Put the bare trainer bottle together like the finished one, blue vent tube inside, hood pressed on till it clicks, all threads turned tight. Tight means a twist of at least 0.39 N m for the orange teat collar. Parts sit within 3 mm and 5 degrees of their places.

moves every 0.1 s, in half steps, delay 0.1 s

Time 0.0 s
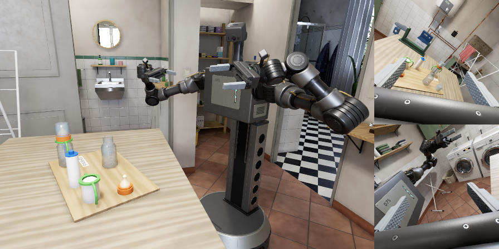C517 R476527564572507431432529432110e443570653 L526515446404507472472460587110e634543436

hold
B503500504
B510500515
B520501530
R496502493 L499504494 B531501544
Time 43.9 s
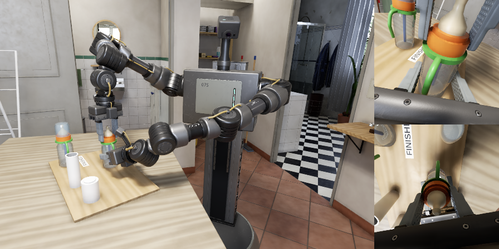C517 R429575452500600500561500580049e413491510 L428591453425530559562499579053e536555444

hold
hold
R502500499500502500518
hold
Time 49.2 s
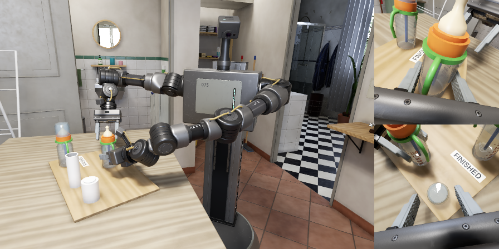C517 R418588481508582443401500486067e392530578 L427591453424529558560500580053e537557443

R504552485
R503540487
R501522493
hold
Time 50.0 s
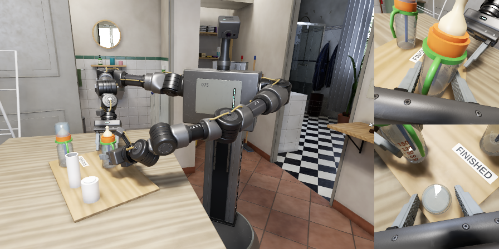C517 R418598478508582443401500487056e391530574 L427591453424529558560500580053e537557443

hold
hold
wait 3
R500482500
R501460497
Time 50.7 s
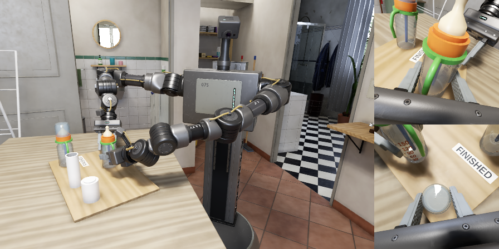C517 R418597478508582443401500487048e391530574 L427591453424529558560500580053e537557443

R503428492500502500500
R506406486500504500500
R510392475
R515388466500504500500
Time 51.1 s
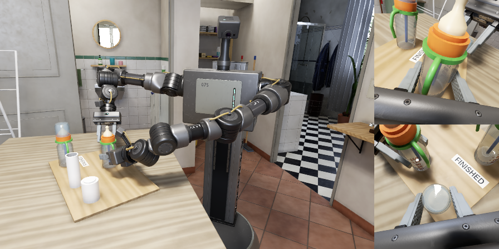C517 R419583476507582443401500488048e391524571 L427591453424529558560500580053e537557443

R519388457500504500500
R522390449500504500500
R524398439500504500500
R528408430500504500500e524414426
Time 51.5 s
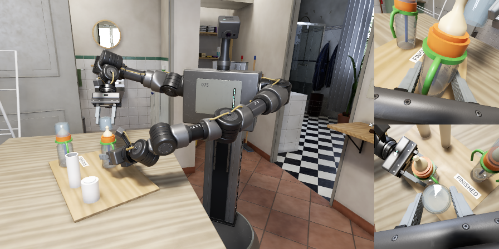C517 R422561467505582443400500491048e393510560 L427591453424529558560500580053e537557443

R534436419500506500500e528422417
R535468416
R525506438500504500500
R512528470
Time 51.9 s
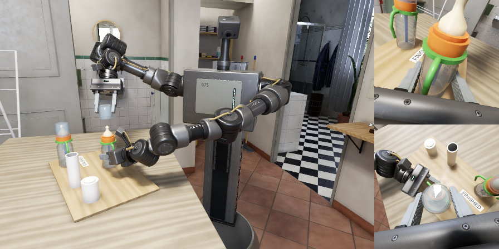C517 R429550452504582443400500494048e398498544 L427591453424529558560500580053e537557443

R503526492
hold
hold
hold
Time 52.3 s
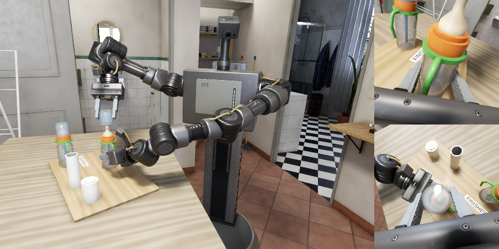C517 R429554450503582443400500494048e397499543 L427591453424529558560500580053e537557443

hold
hold
R499516503
R501534502
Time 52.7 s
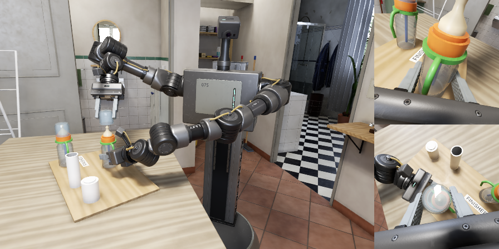C517 R429555450503582443400500494048e397500543 L427591453424529558560500580053e537557443

R501550502
R501554502
R501548502
R500538500
